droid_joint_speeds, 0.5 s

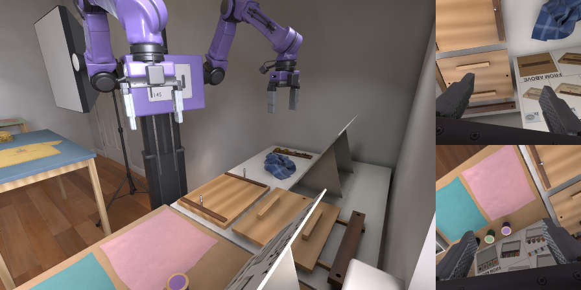R joints 146 1 10 81 14 -76 33, 568 -188 1145, 0 0 -100, 0 100 0, 94. L joints 153 4 0 98 14 -65 18, 520 268 1118, 0 0 -100, 0 100 0, 94. Torso joints 831. Base. Camera 1045 -307 1239, -82 48 -32, 51 86 -3

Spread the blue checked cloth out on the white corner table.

[0.00, 0.01, 0.00, 0.01, 0.00, 0.00, -0.01, 0.00, 0.01, 0.00, 0.00, 0.01, 0.00, 0.00, 0.00, 0.00, 0.000, 0.078, 0.011, 0.580]
